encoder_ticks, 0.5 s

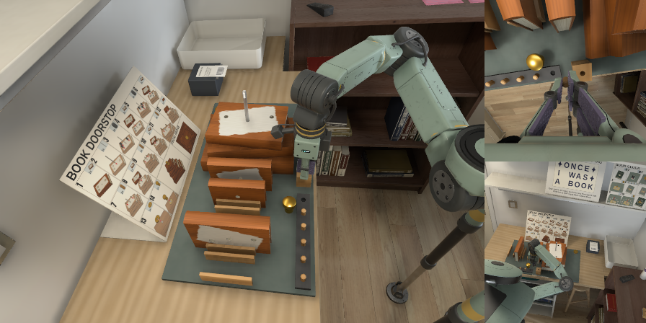R joints 58 105 -65 127 -63 100 64, 558 60 967, 1 0 -100, 20 -98 0, 9. Torso joints 607. Base. Camera 424 522 1570, 37 -53 -76, -88 -47 -10
2703,3243,1313,3494,1334,3182,2775,9,607,0,0,2048

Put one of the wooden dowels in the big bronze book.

2786,3300,1318,3319,1353,3240,2731,0,607,0,0,2048
